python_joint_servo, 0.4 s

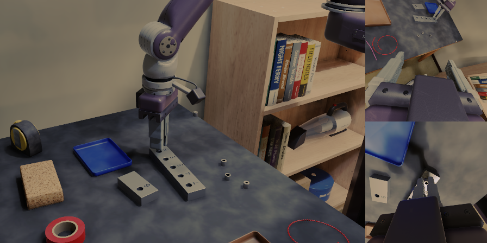R joints 14 76 2 59 0 44 51, 571 -313 865, -2 0 -100, -90 -43 1, 11. L joints 10 18 44 125 -66 -59 17, 363 63 1027, 42 -72 -55, -68 -65 33, 94. Torso joints 803. Camera 1071 253 1302, -63 -63 -46, -72 69 5
right.servo_j([0.238, 1.328, 0.039, 1.021, -0.003, 0.768, 0.894])
right.gripper.move(0.011)
left.servo_j([0.171, 0.307, 0.765, 2.175, -1.153, -1.029, 0.295])
left.gripper.move(0.094)
torso.move(0.803)

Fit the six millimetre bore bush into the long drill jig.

right.servo_j([0.236, 1.336, 0.040, 1.016, -0.003, 0.763, 0.895])
right.gripper.move(0.000)
